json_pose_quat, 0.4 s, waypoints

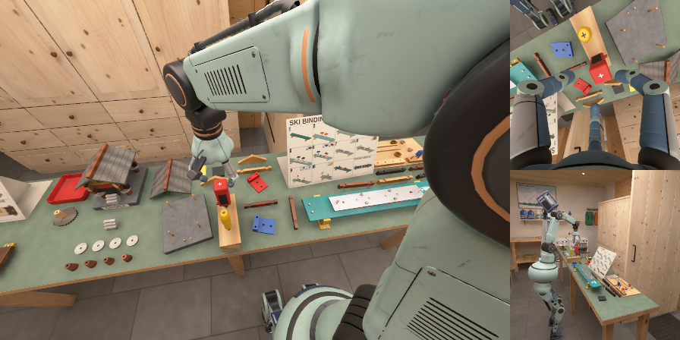R 352 250 288, 0 0 -100, 79 61 0, 68, tips 0 -42 147, 37 21 147, -36 21 147. Base. Head -9 52. Camera 47 199 678, 61 -9 -78, -15 -99 0
{"arm": {"position": [0.352, 0.250, 0.288], "rotation": [0.002, 0.440, 0.898, 0.000], "gripper": 0.068, "thumb": [0.000, -0.042, 0.147], "index": [0.037, 0.021, 0.147], "middle": [-0.036, 0.021, 0.147]}, "base": [0.000, 0.000, 0.000], "head": [-0.150, 0.901]}

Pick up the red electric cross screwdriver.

{"arm": {"middle": [-0.037, 0.021, 0.147]}, "base": [0.000, 0.025, -0.002]}
